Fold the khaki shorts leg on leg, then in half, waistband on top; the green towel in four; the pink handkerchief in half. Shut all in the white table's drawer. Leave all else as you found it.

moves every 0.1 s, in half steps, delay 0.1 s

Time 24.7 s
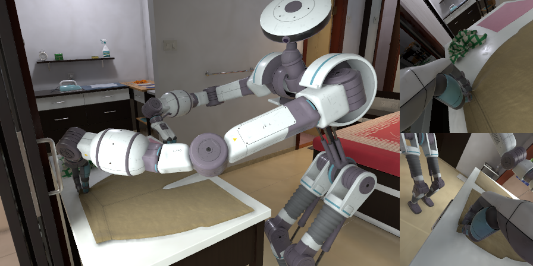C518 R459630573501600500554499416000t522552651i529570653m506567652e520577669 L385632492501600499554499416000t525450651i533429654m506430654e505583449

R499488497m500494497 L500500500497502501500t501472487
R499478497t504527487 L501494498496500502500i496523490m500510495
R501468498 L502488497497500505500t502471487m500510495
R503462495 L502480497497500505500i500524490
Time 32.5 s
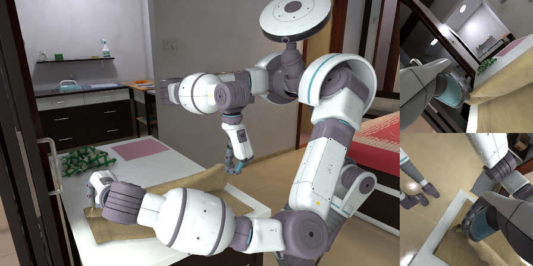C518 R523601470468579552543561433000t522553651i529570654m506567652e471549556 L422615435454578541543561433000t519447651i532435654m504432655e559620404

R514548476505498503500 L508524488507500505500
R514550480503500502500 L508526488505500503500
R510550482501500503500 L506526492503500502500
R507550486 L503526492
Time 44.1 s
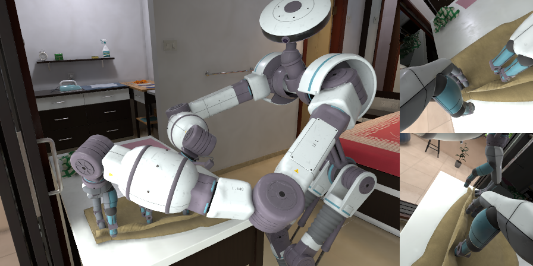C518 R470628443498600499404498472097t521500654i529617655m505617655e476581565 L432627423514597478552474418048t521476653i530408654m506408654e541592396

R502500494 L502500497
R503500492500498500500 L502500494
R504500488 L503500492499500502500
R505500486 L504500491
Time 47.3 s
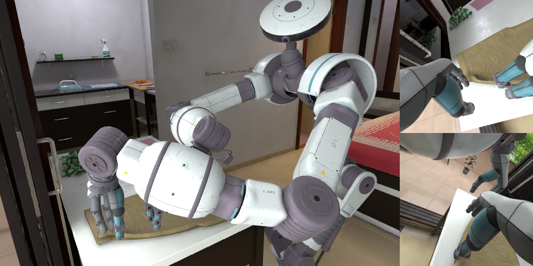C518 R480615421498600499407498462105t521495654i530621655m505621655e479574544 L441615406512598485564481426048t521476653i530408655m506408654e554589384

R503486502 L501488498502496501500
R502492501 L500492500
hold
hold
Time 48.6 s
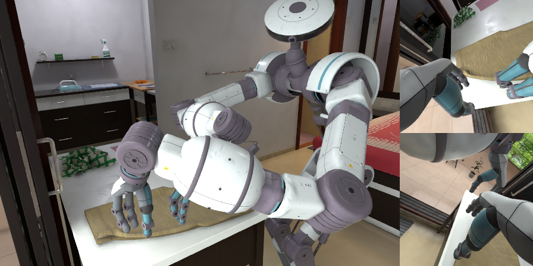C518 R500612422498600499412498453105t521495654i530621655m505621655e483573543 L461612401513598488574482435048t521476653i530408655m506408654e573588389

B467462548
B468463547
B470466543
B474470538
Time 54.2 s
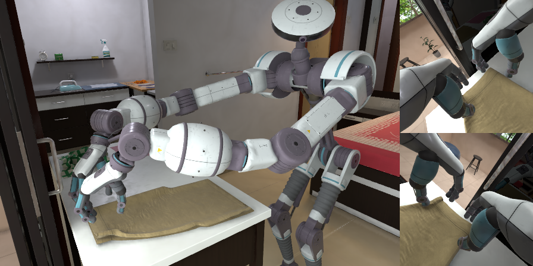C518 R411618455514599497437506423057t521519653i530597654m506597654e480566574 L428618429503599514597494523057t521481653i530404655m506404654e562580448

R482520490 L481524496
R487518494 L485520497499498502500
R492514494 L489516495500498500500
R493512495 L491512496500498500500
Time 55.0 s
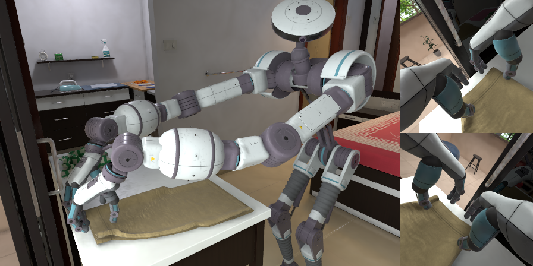C518 R407623452513599497436506423057t521519653i530597654m506597654e484566566 L423624428502599513597495525057t521481653i530404655m506404654e557578453

hold
R502506497 L500508500
R505512493 L500518500
R507518490499500502500 L500524500
R506518492 L501522498
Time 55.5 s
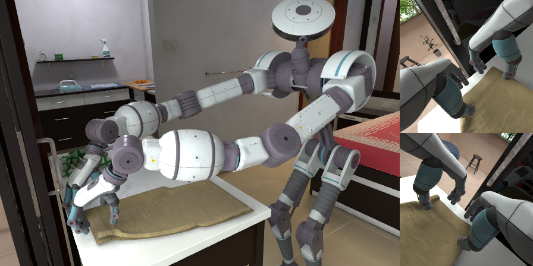C518 R408625451513599497436506423057t521519653i530597654m506597654e484567565 L423626428502599513597495525057t521481653i530404655m506404654e557578453

R503512495 L500514500
hold
hold
hold
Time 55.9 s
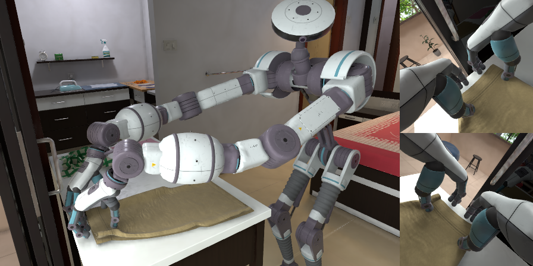C518 R408627450512599496436505423057t521519653i530597654m506597654e484568565 L423629428502599513597495525057t521481653i530404655m506404654e557579454

hold
R501502498 L500502500
R501504498 L500504500
R501506498 L500506500
R500508500 L500508500
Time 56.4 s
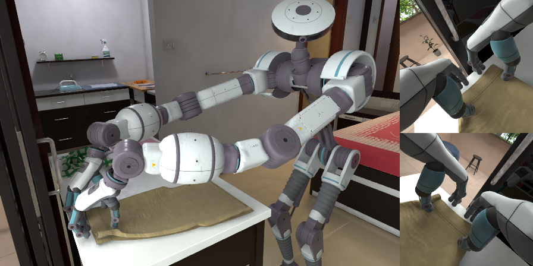C518 R409627450512599496436505423057t521519653i530597654m506597654e485568565 L423629428502599513597495525057t521481653i530404655m506404654e557579454

R502508501 L500508500
R502508501 L502508501
R500506500 L501506503
R501506498 L500506500
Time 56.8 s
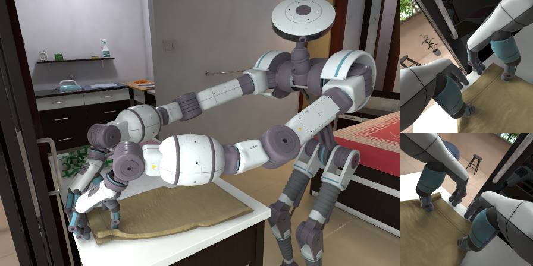C518 R409628450512599496436505423057t521519653i530597654m506597654e485569565 L423631428502599513597495525057t521481653i530404655m506404654e557580454

R501506498 L500506500
R501508498 L500508500
R502510501 L502510501t501499500i500501500
Rt501507499i500496500m500498500 L502512501t501494500i500504500m500501500
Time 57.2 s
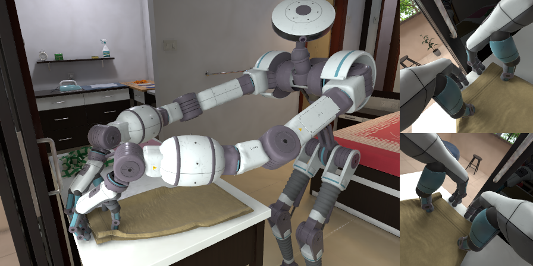C518 R409629450512599496436504423057t521519653i530597654m506597654e485570565 L423631428502599513597495525057t521481653i530404655m506404654e557580454

R503508502t501514498i500492499m500496499 L503510502t501489499i500507499m500503500
Rt501519497i500489498m500494499 Lt501484498i500510499m500506500
R502508504t501516498i500490499m500493500 L504510501t501486498i500508499m500507500
Rt501512498i500492499m500494500 L504510501t501487498i499509499m500508500
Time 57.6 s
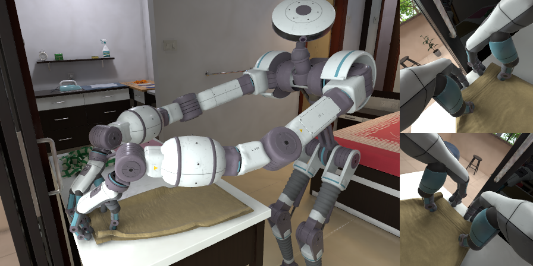C518 R409629450511599496436504423042t522530652i530590654m506594653e485570566 L423632428501599513597496525044t522472652i530410654m506405654e558581454

R499508504t500509499i500494500m500494500 L504510501t501489498i499508499m500507500
R501510503t500508499i500494499m500494500 L504510501t500491498i500507498m500507499
R502508504t500507499i500494499m500494500 Lt500492499i500507499m500506500
R502508504t500507499i500494499m500494500 L504510501t500496500m500505500
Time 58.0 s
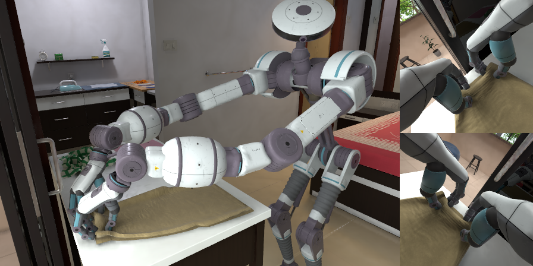C518 R410630451512599496436504423023t523540651i530581653m506587653e484571567 L424632428501599513597496525021t523458650i529420653m506414653e559582453

R502510504t500507499i500495500m500495500 L504508501t500495499i500504500m500505500
Ri500496500m500495500 L504510501i500503500m500505500
R501510503t500506499i500496500m500495500 L504510501t500495499i500505500m500505500
R501510503m500495500
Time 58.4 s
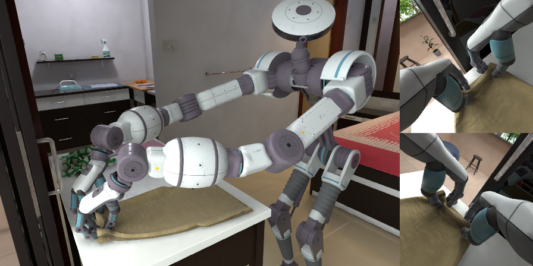C518 R410630451512599496436504423013t523545650i530576653m506582653e484571568 L425632429501599513597495525013t523454650i530424653m506418653e559583453

R501510506t500507498i500495499m500495499 L503510499t500495499i500505499m500505500
R501512506m500495499 L506512499t500495499i500505498m500505499
R501512506t500507498i500495499m500495499 Lt500494498i500505498m500505499
L506510499t500494499i500505499
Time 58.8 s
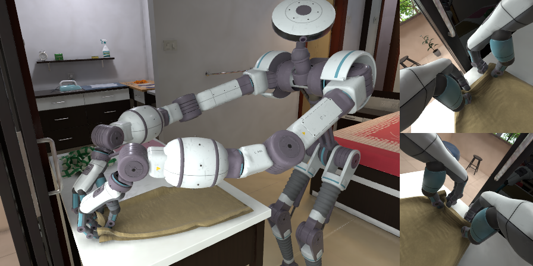C518 R411630452512599496437504423007t523548650i530573652m506579653e484571569 L425632429501599513597496525007t523451650i530427653m506422653e560584452

R499510504m500495499 L504510498m500504500
R500510507t500506498i499495498 L504510498i500505499
Rm500495499 L505512496t500494498i500507498m500505499
R500512507t499506498 L507512497m500506499
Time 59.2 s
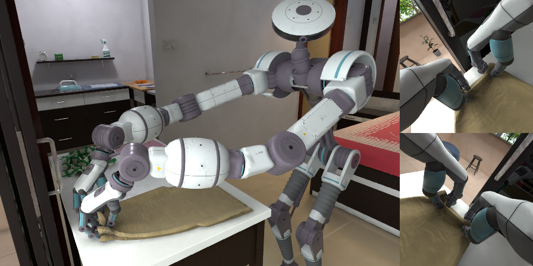C518 R411630452512599496437504423005t524549650i530572653m506577653e483572570 L426632429501599513597496525005t524450650i530427653m506423653e561585452

Ri500495499 L507512497
R500512507 L507512497t499494498
R500510507 L507512497t499493498i499507498
R499512509t500507498i500494498
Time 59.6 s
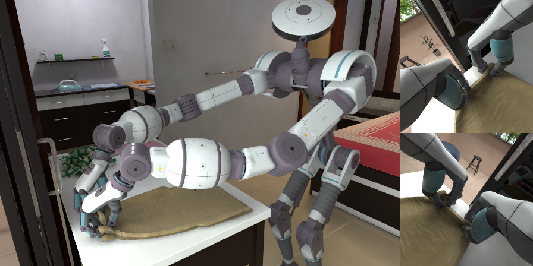C518 R412630452512599495437504423004t523550650i530572653m506577654e483572571 L426632430501599513597496525003t524450650i530428653m505425653e562586451

R500512507m500495498 L505514496
R498512506 Li500508498m501505499
Lt499493498
Rm501495499 L504512498499498497500
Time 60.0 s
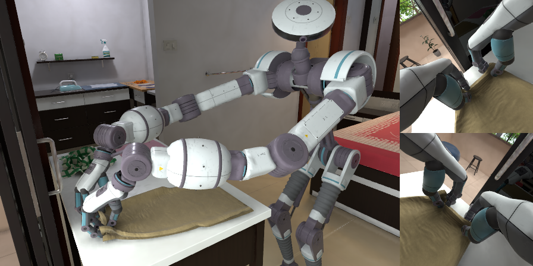C518 R412630453512599495437504423003t524551650i530572653m505577653e483572572 L427632430501599513597496524003t524449650i530428653m506425654e562586451

Lt499492497i499508497m500505498
Lm500506498
hold
Rm500495498
hold
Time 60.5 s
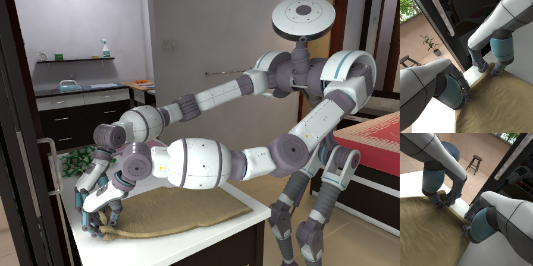C518 R412630453512599495437504423003t524551650i530572653m506576654e483572572 L427632430501599513597496525002t524449650i529428653m506426654e562586451

hold
R497508505 L502508497
R497502505 L502504497
R499492504 L502494497
R499480504 L504482498
R504468505 L506468502
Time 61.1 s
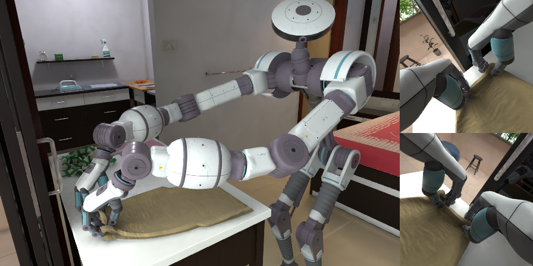C518 R412628453512599496437505423002t524551650i530572653m506575653e483572572 L427631430502599513597495525001t524449650i529428653m506428653e562586451

R505458506i500494498 L508458506t500492497i500509497
R512456508m500498500 L512454508
R515456510t499501501i500497500m500500501 L516456509t499497499i500505498m500500501
R519456511t498497501i500500501m500502501 L519458511500500500500t499501501i500502500m500498501
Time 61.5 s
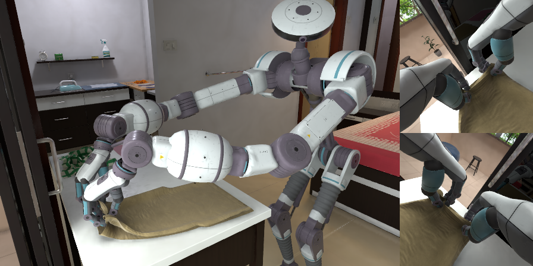C518 R414620454512599496436504423000t524552650i530571653m506572652e481569575 L429623431502599513597495525000t523449650i529428653m506430653e564585449

R521456512499500502500t499498501i500498500m500501501 L523460513499500502500t499499500i500504499m500499500
R523458516498500503500t499500500m500499500e487488544 L526458515498502503500t499500501i500503500
R529460518495500507500t500501500e487492554 L529460518495500507500t499497500i500504499m500501500
R531460522494500508500e488494557 L532460520496500509500t499497499
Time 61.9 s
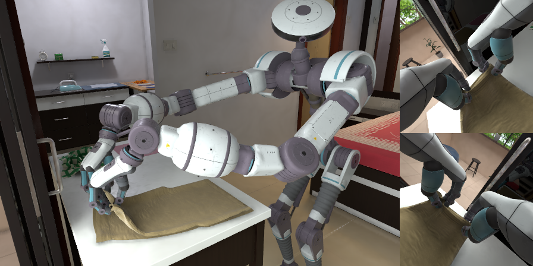C518 R418612457510599495436502423001t523550651i530570653m506573654e479567582 L433614433500599511597498525003t523452652i530429654m506428653e568587445

R536464522494498508500 L536464522496500509500t500494498i500505498m500502500
R537466523494498508500t500502500i499498500m500499500 L539466522494500508500t500492497i500506498m500503499
R540468523494500508500t500504499i499497499m500498500 L539470524494500508500t500491497i500507498m500503499
R542470527494500508500t500506498i500495498m500497499 L541472526495502507500t500490497i500508498m500503499
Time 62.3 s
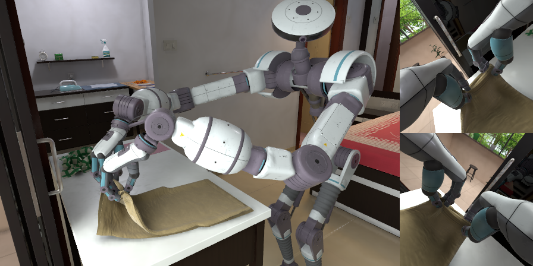C518 R425604461503599490437494423001t523550651i530570653m506572654e476567593 L440606438492599507596506526000t523450651i530429654m506430653e576592441

R544472528495500507500t500508497i500493498m500496499 L543472525495502507500t500488496i500510497m500503499e540518477
R546474529495500507500t501510497i500492498 L547474527494500508500m500503499e540518477
R544476528495500507500m500497499 L547478527496500509500t500488496m500503499
R541482526495500507500t500509497e499498543 L541484526497500508500
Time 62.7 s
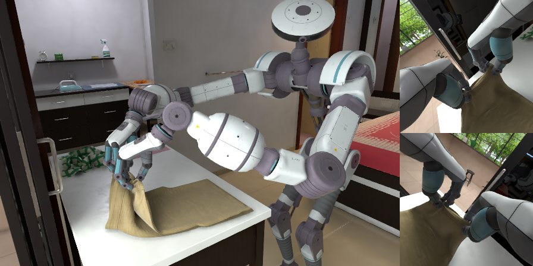C518 R434598467497599486437487423000t523551651i530569654m506570653e475568604 L448601443486599503596513525000t523449652i530430654m506431653e584596436

R534486521497500505500t501511496i500491497m500497499e499496536 L532488520497500505500i499511496m500503499
R523492513498500503500 L523492513t500490497i499509497
R513496509t500509497i499493497 L514498507t499495499i499506498m500501500
Rt500504499i499496499m500500501 L505498503500500500500t499497499i500505498m500500501
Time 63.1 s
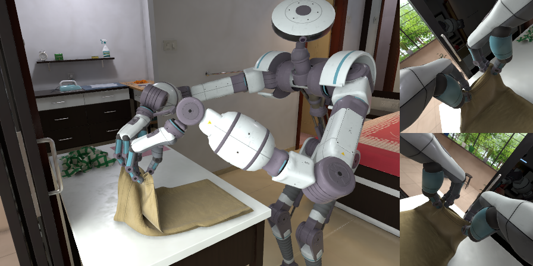C518 R440596470493598484437483424000t523551651i530569654m506568653e475567611 L454598447483598500595517525000t523449652i530429654m506432653e590600434

R502500501500500500500t499502500i499497499 L502500501
Lt499496499m500501500
Ri500496499 Li499506499
Rt500503499
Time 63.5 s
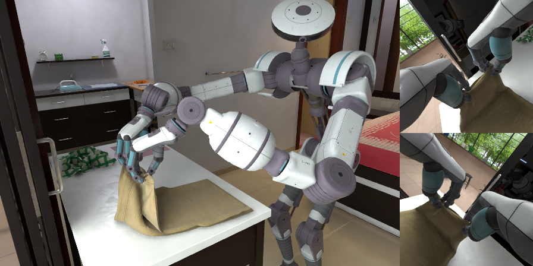C518 R440596471493598484437483424000t522551652i529570654m506569654e475568612 L455598447482598500595517525000t523450652i530430654m506431654e590600434

Rt500504499i500495499m500499499
Lt500494498i500506498m500502499
hold
Rm500498500
hold
R502498501 L502498501
R505494503499498502500i500495498 L504494505499502502500
R511488505498498503500 L508488510
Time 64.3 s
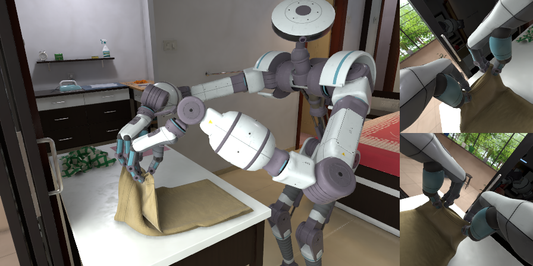C518 R440596471493598484437483424000t522550652i530569655m506568654e475568612 L455598448482598500595517525000t523451653i530430655m505432654e590600434

R518488510497498505500 L515488513499502504500
R524490514497500505500 L523490516498500506500
R534494521497500505500 L534494518497500505500
R541492526495500507500 L541494526495500507500
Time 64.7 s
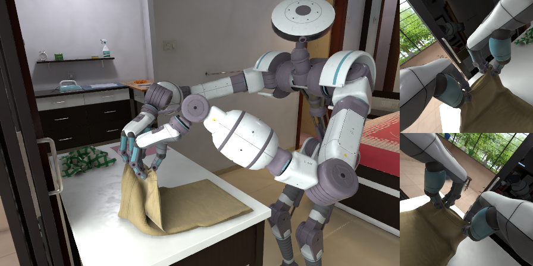C518 R443594472490598482439480424000t522550652i530569654m506568654e475568615 L457596450480598500595520524000t522451653i530430655m505432654e592601434

R549494531494500508500e507506543 L550494530494500508500
R554494535494500508500e507506546 L555496533494500508500
R558496535494500508500e508508544 L557496534494500508500
R558502535494500508500e509512543 L558502535494500508500t500493498i500506498
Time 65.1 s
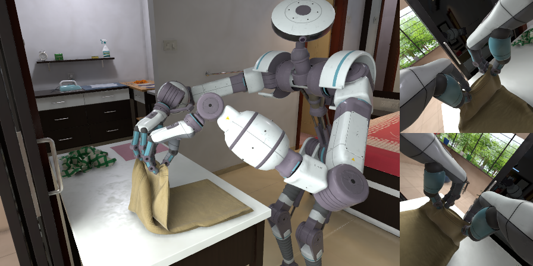C518 R452592478485596478440473425000t522550652i530569654m506568654e476569624 L466594455474596496594526523000t523450653i530430655m505432654e600605432

R558506535494500508500t500506498i500495498e511514544 L557504534494500508500t500491497i500508497m501502499
R557506534494500508500t500505498e512514542 L557508534494500508500t500493498i500507498
R556510536494500508500 L557510534494500508500t500492497i499508497
R554512535496500509500t500505499 L555514533494500508500t500493498i499506498
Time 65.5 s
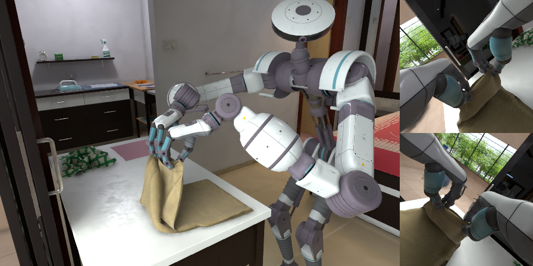C518 R463593485479594474442466426000t522551652i530569654m506568654e478572632 L477595463468594492592533522000t523450653i530430655m506432654e609610432

R554518535496500509500 L553518532494500508500t499494498
R552518531493500510500 L552520531494500508500
R550524530493500510500e515522535 L550524530493500510500e553524500
R547524530493500510500 L547526530493500510500t500493498
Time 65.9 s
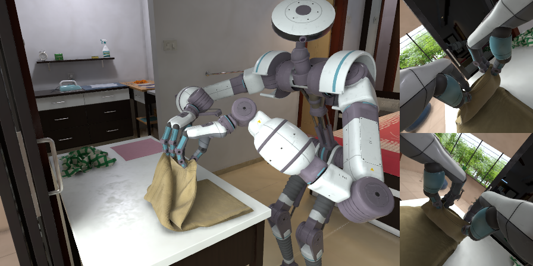C518 R474596492472591470444459428000t522551652i530569654m506568654e481577640 L488598469462592488589540520000t522450653i530430655m506432654e620616433

R546528529496500509500 L544528528494500508500
R542532527496500509500 L541530526496500509500t500494498
R540532523496500509500 L539532524496500509500
R537534523494500508500 L539536522493500510500t500493498
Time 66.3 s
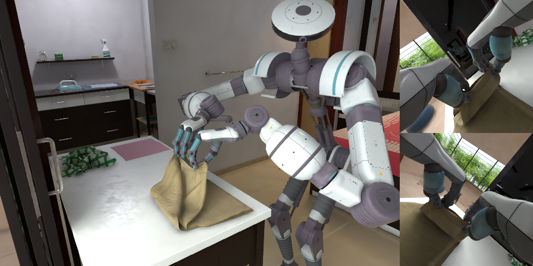C518 R483601498466588466447452430000t522551652i530569654m506568654e485582646 L497603475455588484586547518000t522450653i530430655m506432654e630622434

R534534521493500510500e522526528 L535536519493500510500t500494498
R531538519493500510500e522526525 L531540519493500510500
R527540516495500511500 L526540515494500508500
R524544514496500509500 L523542513494500508500
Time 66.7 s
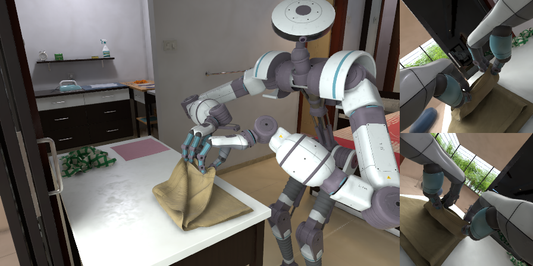C518 R489607502460583462451445432000t522551652i530569654m506568654e489588651 L504609479449584480583554516000t523450653i530430655m506432654e642627438

R518540512 L519540511e546514515
R515540510 L516542509e536510511
R512536508 L511538505e528508509
R507536505 L505534503500500500500e522510510
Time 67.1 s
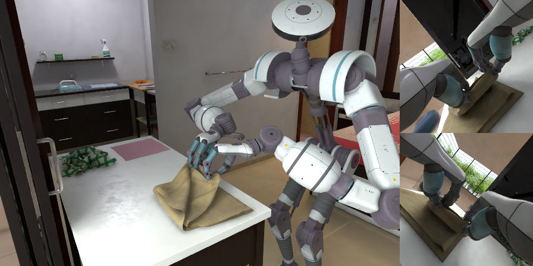C518 R493615505456581460453442433000t522551652i530569654m506568654e494593654 L508617482446581478581558514000t523450653i530430655m506432654e651630441

R503526502 L503526502e516506509
R502520501 L502520501
R502514501 L502512501
R500508500 L500508500
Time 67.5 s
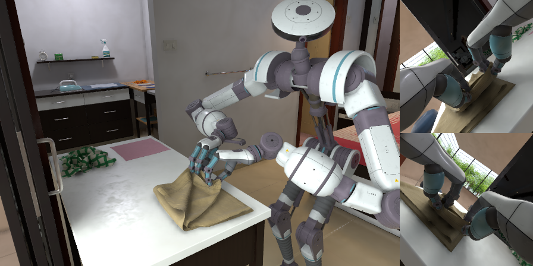C518 R494621505457581460453442433000t522551652i530569654m506568654e495596655 L509623482446581478581558514000t523450653i530430655m506432654e654632443

hold
hold
hold
hold
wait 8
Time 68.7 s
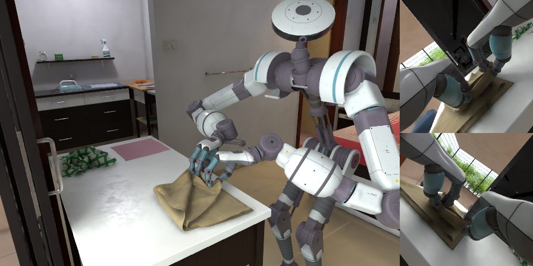C518 R494622505457581460453442433000t522551652i530569654m506568654e496597656 L509624482446581478581557514000t523450653i530430655m506432654e655632444

hold
R502500501
R502498501t500503499i499495499 L503498499t499496499i500505499m500501500
R502498501t500497500i499500500m500503500 Lt499502500i500500499m500497500
R502496501t499495500i500501500m500502500 L503496502t499504501
R503498502t500491501i500505500m500506501 L503498502t499508500i500495499m500494500
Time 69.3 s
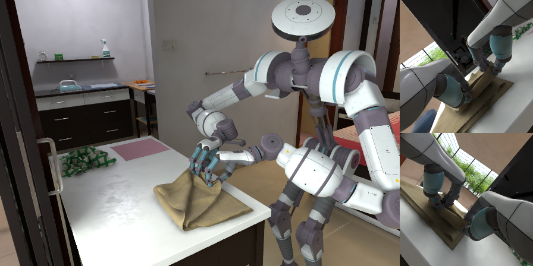C518 R495622505457581460453442433000t522549653i529569655m506569654e496597656 L509624482446581478581558514002t522452653i530430655m506430654e655632443

R503498502t500495501i500502500m500502501 L503496502t499504500i500498500m500498500
R505498503t500494500i500504500m500504500 L503498502t499507500i500495501m500496501
R505498503t500499500i500501500m500501500 L503498502t500503500i500498500m500498500
R505498503t500496500i500505500m500505500 L505500503t500505500i500495500m500495500
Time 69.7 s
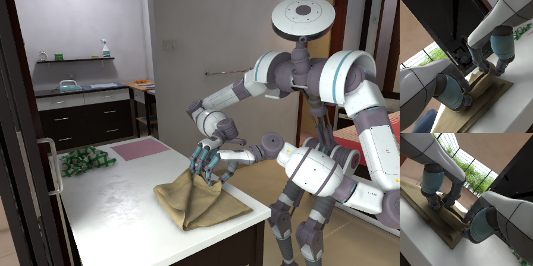C518 R495622506457581460453442433010t521542653i530573654m506573654e496597656 L510623483446581478581558514013t521459653i530426655m506426654e655632444

R505498503t500499500i500502500m500502500 L505500503t501500500i500499500m500499500
R503498502502500494500t500495500i500505500m500505500 L503498502503500495500t500503500i500496500m500496500
R503500502505500489500t500499500i500501500m500501500 L503498502508500488500i500498500m500498500
R502498501510500485500t500495500i500504500m500504500 L503496502510500485500t500505500i500495500m500495500
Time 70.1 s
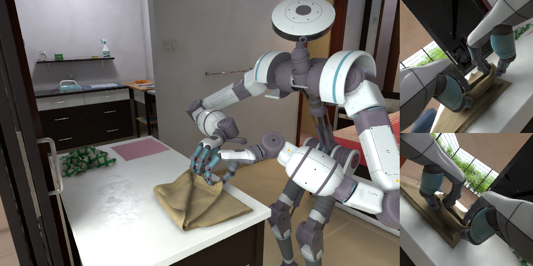C518 R496621507459582461452444433018t521539653i530577654m506577654e496596656 L510623484448583479582556515019t521462653i530423654m506422654e655632444

R503498502510500485500t500498500i500501500m500501500e482476490 L505500503509500484500t500501500i500498500m500499500
R505498503509500484500t500495500i500505500m500505500 L506498502509500484500t500504500i500496500m500496500
R507498505509500484500t500499500i500501500m500501500 L507498505509500484500t500501500i500499500m500499500
R507498505511500484500t500496500i500504500m500504500 L507498505509500484500t500505500i500495500m500495500
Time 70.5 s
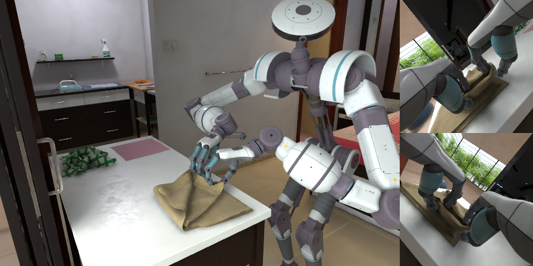C518 R498622507468588466447454429025t521535653i530581654m506581655e493592655 L512623484457589485587546519027t521465653i530419654m506419654e651630441

R507496505510500485500t500499500i500501500m500501500 L507498505509500484500t500501500i500499500m500499500
R507498505510500485500t500495500i500505500m500505500 L507498505511500484500t500505500i500496500m500496500
R507500505509500484500t500493500i500507500m500507500 L507498505510500485500t500507500i500494500m500494500e476488486
R505498503t500490500i500510500m500510500 L505498503t500509500i500491500m500491500e484490489
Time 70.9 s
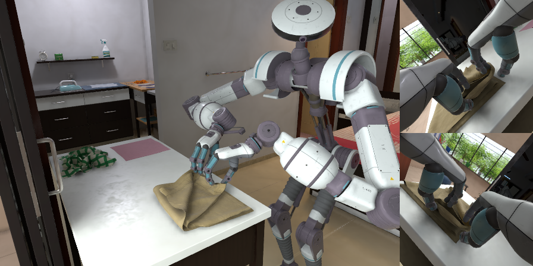C518 R499621509477593473442464426032t521532653i530584654m506584655e491590653 L514623486466594491591535522034t521469653i530415654m506415654e646629440

L503500499501500496500e495494494
L502500501
hold
hold
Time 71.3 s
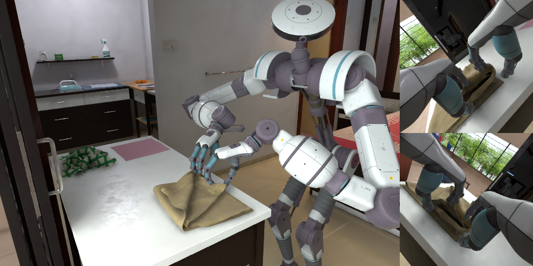C518 R500621509480595474441467426049t521524653i530593654m506593655e490588653 L514623486469595492592532522049t521477653i530407654m506407654e644627438

hold
R500496500501498498500 L500494500503500499500
R501490503502498497500 L498488499504500498500
R497478508503500492500 L497476498505500493500
R495470511502500489500i500499500m500499500 L494466498507500490500
